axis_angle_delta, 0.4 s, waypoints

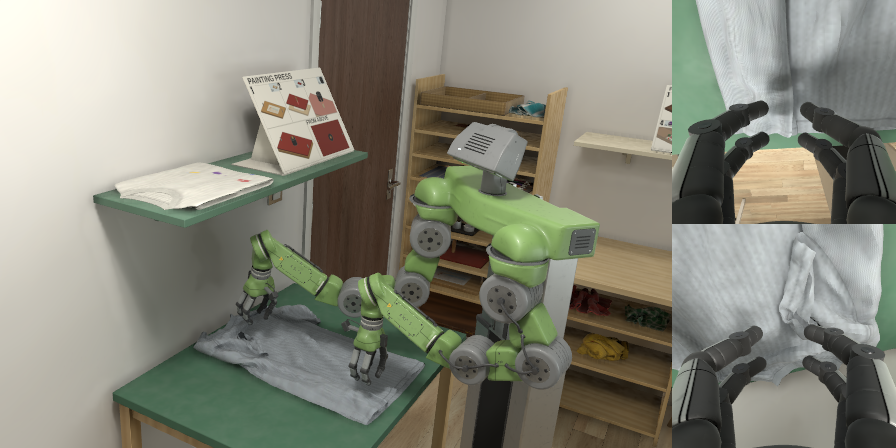R 515 -469 908, 6 -17 -98, 93 36 -1, 40, tips 18 -28 147, 18 28 147, -18 28 147, -18 -28 147. L 287 -97 886, 0 0 -100, -82 -57 0, 31, tips 18 23 146, 18 -23 146, -18 -23 146, -18 24 146. Base. Camera 930 1318 1854, -33 -89 -33, -94 33 5

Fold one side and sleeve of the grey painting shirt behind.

right position: 3.5 -0.6 -3.2; rotation: 0.25 0.03 0.97 5.4; gripper: 4.0; thumb: 0.0 0.0 0.0; index: 0.0 0.0 0.0; middle: 0.0 0.0 0.0; ring: 0.0 0.0 0.0
left position: 0.0 0.0 0.0; gripper: 3.1; thumb: 0.0 -0.1 0.0; index: 0.0 0.0 0.0; middle: 0.0 0.0 0.0; ring: 0.0 0.1 0.0
base: 0.0 0.0 0.0
